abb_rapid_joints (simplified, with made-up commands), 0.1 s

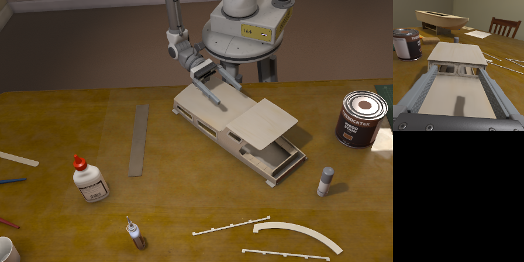R joints 20 47 10 127 97 70 6, 463 149 151, 38 90 -21, 92 -39 0, 80. Torso joints 368. Camera 1225 525 942, -55 -37 -75, -46 88 -9
MoveAbsJ [20.4,46.7,10.0,126.9,97.2,69.9,5.8], v10, fine, tool0;
g_MoveTo 79.6;
Set_torso [368.3];

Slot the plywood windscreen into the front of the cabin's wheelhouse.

Stop;
